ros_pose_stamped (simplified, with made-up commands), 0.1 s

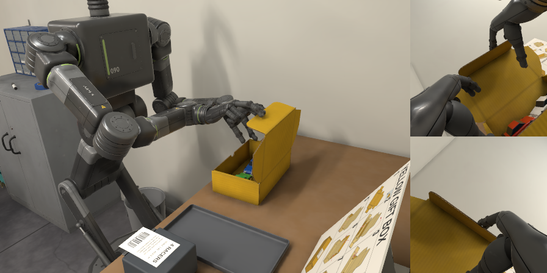R 497 83 1000, 86 3 -52, 52 2 86, 96, tips 15 -13 123, 24 104 125, 6 104 126, -10 40 66, -22 39 59. L 457 226 925, 76 -31 -57, -52 22 -82, 80, tips 16 1 122, 24 -94 125, 6 -94 125, -10 -40 67, -21 -39 60. Base. Camera 928 -730 1390, -54 73 -41, 82 58 -5
right_pose: {position: {x: 0.4971, y: 0.0832, z: 0.9998}, orientation: {x: 0.603, y: 0.628, z: 0.355, w: 0.341}}
right_gripper: {position: 0.0960}
right_thumb: {thumb_x: 0.0151, thumb_y: -0.0126, thumb_z: 0.1229}
right_index: {index_x: 0.0239, index_y: 0.1041, index_z: 0.1248}
right_middle: {middle_x: 0.0065, middle_y: 0.1039, middle_z: 0.1258}
right_ring: {ring_x: -0.0097, ring_y: 0.0400, ring_z: 0.0657}
right_little: {little_x: -0.0215, little_y: 0.0394, little_z: 0.0593}
left_pose: {position: {x: 0.4575, y: 0.2264, z: 0.9249}, orientation: {x: -0.491, y: 0.737, z: -0.386, w: 0.259}}
left_gripper: {position: 0.0800}
left_thumb: {thumb_x: 0.0156, thumb_y: 0.0009, thumb_z: 0.1221}
left_index: {index_x: 0.0238, index_y: -0.0942, index_z: 0.1254}
left_middle: {middle_x: 0.0062, middle_y: -0.0940, middle_z: 0.1252}
left_ring: {ring_x: -0.0098, ring_y: -0.0400, ring_z: 0.0666}
left_little: {little_x: -0.0214, little_y: -0.0393, little_z: 0.0597}
base: {forward: 0.0000, left: 0.0000, turn_left: 0.000}

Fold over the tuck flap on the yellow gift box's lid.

right_pose: {position: {x: 0.5024, y: 0.0838, z: 1.0193}, orientation: {x: 0.607, y: 0.630, z: 0.350, w: 0.336}}
right_thumb: {thumb_x: 0.0152, thumb_y: -0.0135, thumb_z: 0.1225}
right_index: {index_x: 0.0239, index_y: 0.1071, index_z: 0.1233}
right_middle: {middle_x: 0.0060, middle_y: 0.1051, middle_z: 0.1257}
right_ring: {ring_x: -0.0097, ring_y: 0.0400, ring_z: 0.0658}
right_little: {little_x: -0.0210, little_y: 0.0396, little_z: 0.0585}
left_pose: {position: {x: 0.4570, y: 0.2267, z: 0.9207}, orientation: {x: -0.491, y: 0.738, z: -0.384, w: 0.258}}
left_gripper: {position: 0.0939}
left_thumb: {thumb_x: 0.0147, thumb_y: 0.0147, thumb_z: 0.1192}
left_index: {index_x: 0.0238, index_y: -0.0943, index_z: 0.1254}
left_middle: {middle_x: 0.0062, middle_y: -0.0936, middle_z: 0.1252}
left_ring: {ring_x: -0.0098, ring_y: -0.0400, ring_z: 0.0667}
left_little: {little_x: -0.0210, little_y: -0.0385, little_z: 0.0600}
